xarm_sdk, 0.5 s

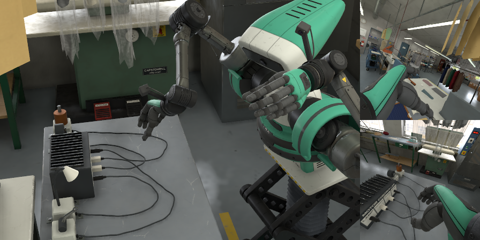R 490 -127 169, 44 -12 -89, -18 -98 5, 52, tips 15 13 124, 21 80 125, 4 80 125, -13 81 121, -27 83 109. L 393 361 502, 92 -19 -34, -33 -85 -41, 96, tips 15 12 123, 21 -106 124, 4 -106 125, -13 -107 122, -28 -104 102. Base. Camera 880 1283 1076, -29 -81 -51, -93 35 -3
right.set_servo_cartesian([490.4, -127.5, 169.1, 176.8, -27.1, -8.8])
right.set_gripper_position(462)
right.move_thumb(15.2, 13.1, 124.1)
right.move_index(21.0, 80.2, 125.1)
right.move_middle(4.3, 80.4, 125.0)
right.move_ring(-12.6, 80.9, 121.4)
right.move_little(-27.3, 82.9, 109.0)
left.set_servo_cartesian([393.4, 360.6, 502.1, -129.5, -57.9, -66.9])
left.set_gripper_position(850)
left.move_thumb(15.0, 12.0, 123.1)
left.move_index(21.1, -105.6, 124.2)
left.move_middle(4.0, -106.2, 125.3)
left.move_ring(-12.6, -106.9, 121.5)
left.move_little(-28.1, -104.4, 102.2)
base.move(0.0, 0.0, 0.0)

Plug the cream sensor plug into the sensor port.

finish()
